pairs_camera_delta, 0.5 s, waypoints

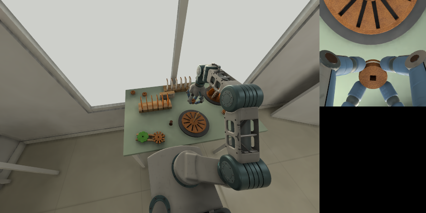R 256 -48 818, 0 60 80, -68 -59 43, 38, tips 0 -28 157, 29 0 157, 0 29 157, -28 0 157. Base. Camera 725, 0 -60 -80

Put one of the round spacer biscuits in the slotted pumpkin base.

position x=+0 y=+46 z=-122 rotation rx=-0.6 ry=-7.8 rz=-10.5 grip=-15 thumb thumb_x=+0 thumb_y=+9 thumb_z=-3 index index_x=-14 index_y=+0 index_z=-6 middle middle_x=+0 middle_y=-15 middle_z=-6 ring ring_x=+15 ring_y=+0 ring_z=-6 | base forward=+0 left=+0 turn_left=+0.0
